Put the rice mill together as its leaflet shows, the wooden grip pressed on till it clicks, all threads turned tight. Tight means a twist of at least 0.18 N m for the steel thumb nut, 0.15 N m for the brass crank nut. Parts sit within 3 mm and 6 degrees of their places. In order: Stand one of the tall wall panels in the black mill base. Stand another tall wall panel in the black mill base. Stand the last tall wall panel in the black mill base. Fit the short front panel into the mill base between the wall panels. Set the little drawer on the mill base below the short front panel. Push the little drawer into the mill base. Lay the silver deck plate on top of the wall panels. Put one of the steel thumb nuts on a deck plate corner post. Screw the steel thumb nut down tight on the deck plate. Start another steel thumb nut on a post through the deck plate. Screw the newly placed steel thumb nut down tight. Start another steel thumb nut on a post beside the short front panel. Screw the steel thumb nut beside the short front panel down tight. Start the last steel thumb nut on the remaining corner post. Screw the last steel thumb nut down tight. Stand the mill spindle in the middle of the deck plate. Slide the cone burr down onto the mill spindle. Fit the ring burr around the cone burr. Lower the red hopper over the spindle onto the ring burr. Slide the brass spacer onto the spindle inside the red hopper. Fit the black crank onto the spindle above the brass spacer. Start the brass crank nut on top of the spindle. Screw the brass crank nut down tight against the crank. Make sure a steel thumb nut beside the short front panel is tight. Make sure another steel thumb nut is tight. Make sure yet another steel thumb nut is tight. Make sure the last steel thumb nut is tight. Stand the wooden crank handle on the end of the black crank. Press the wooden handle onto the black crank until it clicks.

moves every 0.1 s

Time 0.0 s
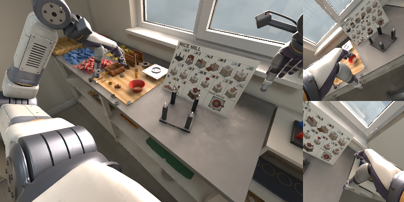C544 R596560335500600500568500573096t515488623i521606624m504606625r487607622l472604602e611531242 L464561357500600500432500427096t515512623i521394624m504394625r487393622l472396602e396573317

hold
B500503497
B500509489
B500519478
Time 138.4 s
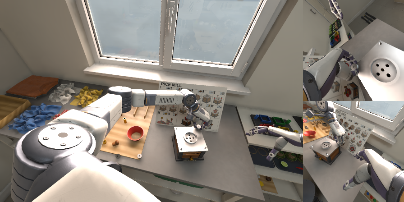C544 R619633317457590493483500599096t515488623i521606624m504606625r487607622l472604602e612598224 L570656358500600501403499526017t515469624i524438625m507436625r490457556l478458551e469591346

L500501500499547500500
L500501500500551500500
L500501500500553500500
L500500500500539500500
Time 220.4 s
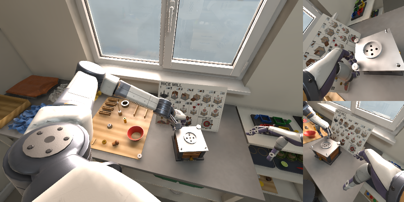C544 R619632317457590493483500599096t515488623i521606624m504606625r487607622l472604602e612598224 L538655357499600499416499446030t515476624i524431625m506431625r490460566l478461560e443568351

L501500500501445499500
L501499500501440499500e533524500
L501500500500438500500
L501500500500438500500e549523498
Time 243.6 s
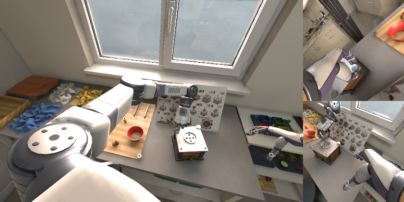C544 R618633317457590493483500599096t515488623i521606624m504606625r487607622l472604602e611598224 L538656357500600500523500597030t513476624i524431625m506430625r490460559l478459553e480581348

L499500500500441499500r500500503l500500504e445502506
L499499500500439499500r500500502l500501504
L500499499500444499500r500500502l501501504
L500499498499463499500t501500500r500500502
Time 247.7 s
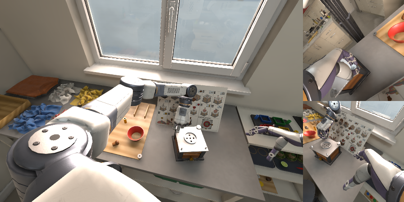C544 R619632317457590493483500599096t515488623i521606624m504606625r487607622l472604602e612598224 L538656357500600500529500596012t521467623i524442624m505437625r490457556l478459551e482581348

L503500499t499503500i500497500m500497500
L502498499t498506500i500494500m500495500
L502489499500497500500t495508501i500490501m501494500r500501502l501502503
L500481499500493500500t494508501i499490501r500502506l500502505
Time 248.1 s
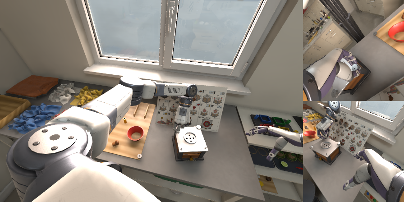C544 R619632317457590493483500599096t515488623i521606624m504606625r487607622l472604602e612598224 L538656357500600500530500595022t520472624i524437624m505433625r490457556l478459551e481581348

L497480498500484500500i500494501m501498500r500502504l500501504e480490508
L495485497500475500500t498501500i500499501r500502506l500500502
L493486497500467500500r500501505l501500502
L491487497500462500500
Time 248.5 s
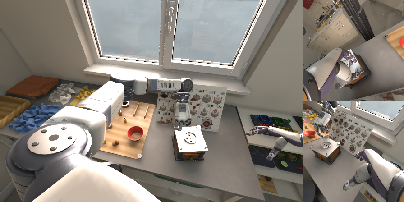C544 R619632317457590493483500599096t515488623i521606624m504606625r487607622l472604602e611598224 L537648356500600500501500600032t515477624i524430626m506430625r490460564l478461556e470578351

L487490498500459500500r500500502l500500502
L482497499500459500500r500500501l500500502e443493498
L478502500500459500500e443491495
L475506501500459500500l500500502e443491491
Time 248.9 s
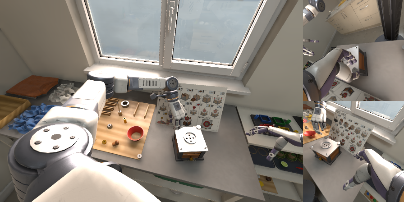C544 R619633317457590493483500599096t515488623i521606624m504606625r487607622l472604602e611598224 L531646356499600501449499586032t515477624i524430626m506430625r490460566l479461558e450575351

L474507502500458499500e445491488
L474507502500458499500e447488486
L474506502500459499500
L474507502500459500500
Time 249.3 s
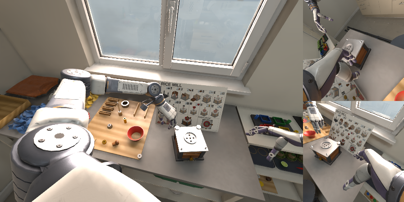C544 R619632317457590493483500599096t515488623i521606624m504606625r487607622l472604602e612598224 L521648356500600501412499547032t515477624i524430626m506430625r490460566l478461560e430571346

L475507503500459500500
L476507502500460500500
L478506502500463499500
L479506501499466499500
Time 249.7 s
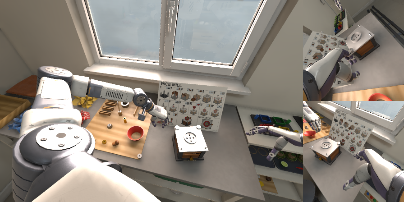C544 R619632317457590493483500599096t515488623i521606624m504606625r487607622l472604602e612598224 L511651357499600501400499496032t515477624i524430626m506430625r490460566l478461560e417566340

L480506501499467500500
L480505501500467500500e483500487
L479505502501467500500e486502488
L472506501502468500500e486498488
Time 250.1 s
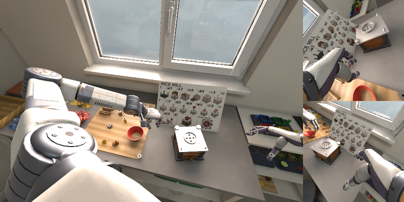C544 R619632317457590493483500599096t515488623i521606624m504606625r487607622l472604602e611598224 L503653357500600500411500455032t515477624i524430626m506430625r490460566l478461560e410565335

L464507499504469500500
L454509494506476499500
L446509490509485499500
L440510486511494500500
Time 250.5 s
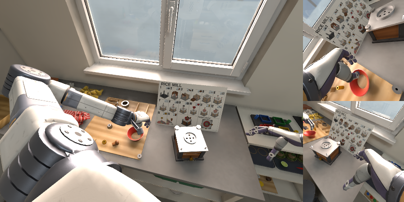C544 R619633317457590493483500599096t515488623i521606624m504606625r487607622l472604602e611598224 L490656356500600505428503430032t515477624i524430626m506430625r490460566l478461560e404559330

L440509484511501500500
L440510483512506501500
L440510483512509501500
L440510482512512501500
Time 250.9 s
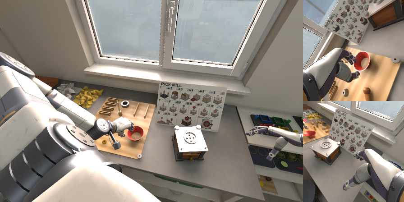C544 R619632317457590493483500599096t515488623i521606624m504606625r487607622l472604602e612598224 L464660350499597522426515434032t515477624i524430626m506430625r490460566l478461560e400548326

L441509482512513502500
L440509481512514502500
L441509481512514502500
L440510481512514502500
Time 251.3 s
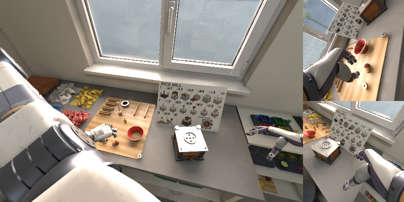C544 R619632317457590493483500599096t515488623i521606624m504606625r487607622l472604602e611598224 L440663344502593538416522451032t515477624i524430626m506430625r490460566l478461560e399545325

L441510481512514502500
L440510481512514502500
L440510482512514502500
L440511483512513502500
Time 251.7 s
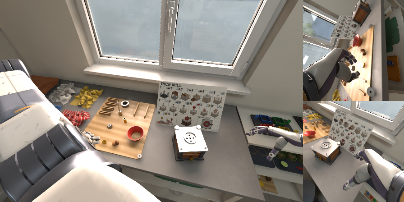C544 R619632317457590493483500599096t515488623i521606624m504606625r487607622l472604602e611598224 L418667337508586551408526471032t515477624i524430626m506430625r490460566l478461560e399553326

L442513484512513502500
L460519490509509501500
L481524498
L495520502502501501500
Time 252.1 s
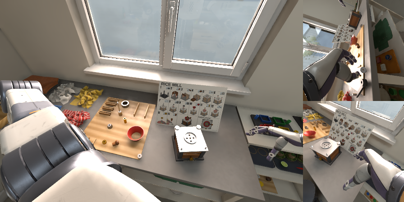C544 R619632317457590493483500599096t515488623i521606624m504606625r487607622l472604602e612598224 L402673333515579559405528487032t515477624i524430626m506430625r490460566l478461560e400569324

hold
hold
hold
hold
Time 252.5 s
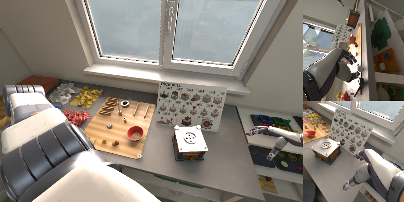C544 R619633317457590493483500599096t515488623i521606624m504606625r487607622l472604602e611598224 L401675334514579559405527487032t515477624i524430626m506430625r490460566l478461560e400571324

L501504503501502502500
L502508505502505504500
L503512507503506504500
L503513508503505504500
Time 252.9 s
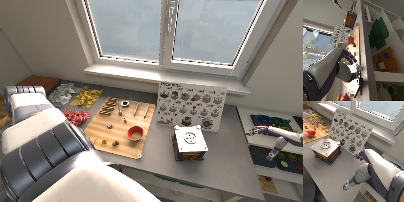C544 R619632317457590493483500599096t515488623i521606624m504606625r487607622l472604602e611598224 L402678335514578560403524492032t515477624i524430626m506430625r490460566l478461560e401572324

L503513509
L503512510
L502511508500501500500
L501508507
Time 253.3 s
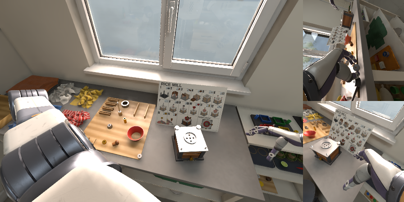C544 R619632317457590493483500599096t515488623i521606624m504606625r487607622l472604602e612598224 L403683339514578561403522495032t515477624i524430626m506430625r490460566l478461560e402576324

hold
hold
hold
Lt501489501i500512500m500512500
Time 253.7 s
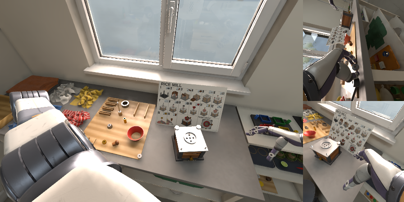C544 R619632317457590493483500599096t515488623i521606624m504606625r487607622l472604602e611598224 L403683340515577561402522496031t514476624i524430626m506430625r490460566l478461560e402577324

Lt501489500
Lt501489500i500507500m500508500
L500501500t501495499i499504499m500502499
Lt502489496i498507497m500504497r500500499l501500499
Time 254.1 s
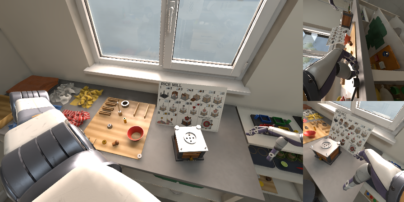C544 R619632317457590493483500599096t515488623i521606624m504606625r487607622l472604602e611598224 L403683340515577561402522496019t514471626i524437627m506438626r490460566l478461560e402577324

Lt502482494i498510496m499508496r500500497l501500497
Lt503480493i498511496
Lt503481494r500500497l501500497
Lr500500497l501500498
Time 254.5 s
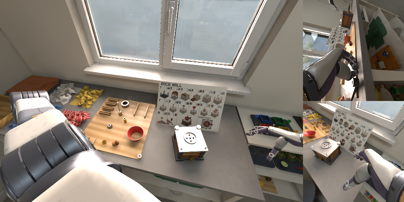C544 R619632317457590493483500599096t515488623i521606624m504606625r487607622l472604602e611598224 L403684340515578561402522496017t514470624i524438626m506438625r490460562l479461556e402577324

Lm500508497l500500498
Lr500500497l500500498
L500498500
L500487500r500499497l500499498
L503474501499499500500
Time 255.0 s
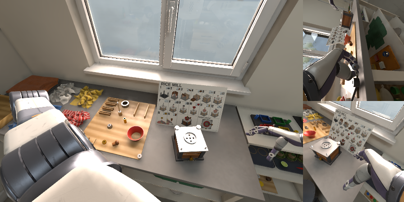C544 R619632317457590493483500599096t515488623i521606624m504606625r487607622l472604602e612598224 L403682339515578561403522496017t514470624i524438626m506439625r490460559l479460553e402576324

L515464501498497499500
L531462501496494498500m500507497r499499498l500499498
L547469501494492497500
L556477502492490497500
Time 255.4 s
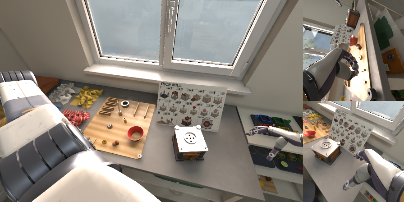C544 R619632317457590493483500599096t515488623i521606624m504606625r487607622l472604602e612598224 L413669340512580559403523488017t514470624i524438626m506439625r490459556l478459551e400558326

L561484502491489496500r500498499
L560485502491489496500
L560485502491489496500e497483495
L560485502491489496500e496488494
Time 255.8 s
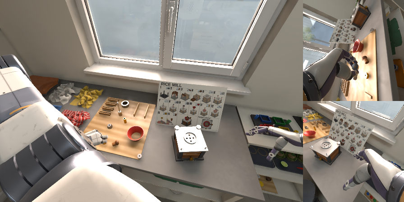C544 R619632317457590493483500599096t515488623i521606624m504606625r487607622l472604602e611598224 L435664340507586550408525471017t514470624i524438626m506439625r490457556l478459551e399548325

L561485501491489496500
L560486501492489496500
L560486501492489496500
L559487501491489496500
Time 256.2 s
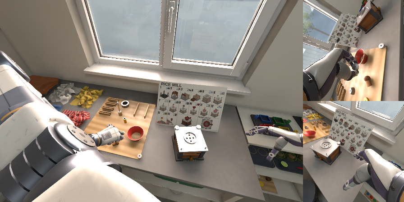C544 R619632317457590493483500599096t515488623i521606624m504606625r487607622l472604602e611598224 L459658340504591541414525455017t514470624i524438626m506439625r490457556l478459551e399548325

L559487500491489496500
L559487499491488496500
L560488498491488496500
L560489497491488496500
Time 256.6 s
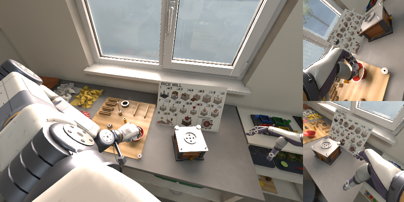C544 R619632317457590493483500599096t515488623i521606624m504606625r487607622l472604602e612598224 L482654340504595531424523439017t514470624i524438626m506439625r490457556l478459551e402557328

L560490496491488497500
L560490496491488497500
L559490495491488497500
L560491494491488496500
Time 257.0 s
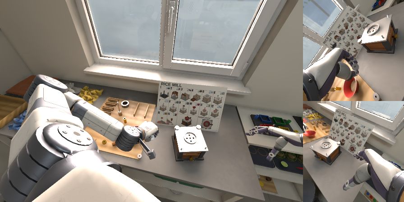C544 R619632317457590493483500599096t515488623i521606624m504606625r487607622l472604602e612598224 L505650337504598520435518426017t514470624i524438626m506439625r490457556l478459551e414574335

L560492493491488496500e554541519
L560493493491488496500
L560492493491488496500
L560493492491488496500
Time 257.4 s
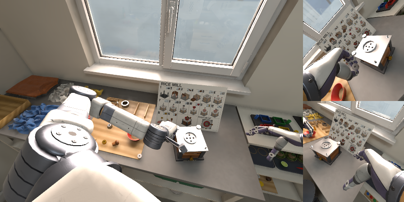C544 R619632317457590493483500599096t515488623i521606624m504606625r487607622l472604602e612598224 L528647334507599508449511415017t514470624i524438626m506439625r490457556l478459551e435589341

L559493491492489496500
L559493491492489497500e563522500
L560493491491488496500e564517497
L559494492491488496500
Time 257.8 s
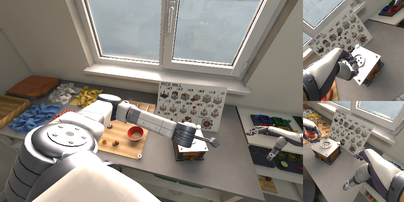C544 R619632317457590493483500599096t515488623i521606624m504606625r487607622l472604602e612598224 L551644331511599498463502407017t514470624i524438626m506439625r490457556l478459551e459599342

L556500492492489496500t501482494
L550507493493490497500
L533517495495493498500
L514522498
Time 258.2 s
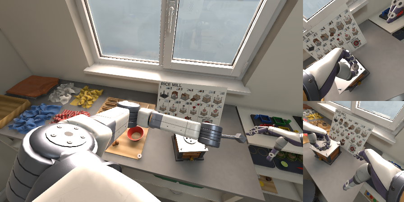C544 R618633317457590493483500599096t515488623i521606624m504606625r487607622l472604602e611598224 L570646327516598490475494403017t513470624i524438626m506438625r490457556l478459551e477604336

L501518500
hold
hold
hold
